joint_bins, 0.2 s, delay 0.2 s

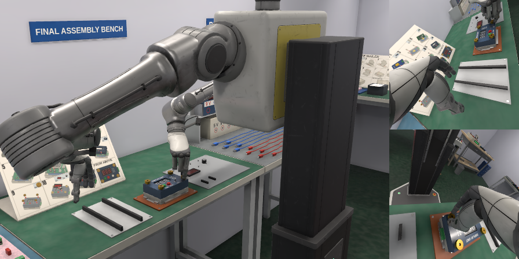R joints 57 41 -85 117 92 -57 -62, 388 -40 874, 0 0 -100, -76 65 0, 4, tips 16 36 134, 17 66 135, 7 47 71, -11 45 63. L joints 8 73 -40 128 55 -40 2, 461 313 914, 0 0 -100, -64 77 0, 84, tips 11 -1 133, 26 -101 135, 7 -101 135, -11 -43 71. Torso joints 845. Base. Camera -497 899 1418, 64 -72 -28, -75 -66 0

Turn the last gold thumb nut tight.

140 113 125 113 152 96 74 15 128 126 128 128 129 128 128 128 128 128 128 128 128 128 128 128 128 128 128 206 128 128 128 128 128 128 128 128 128 128 128 128 128 128 128 128
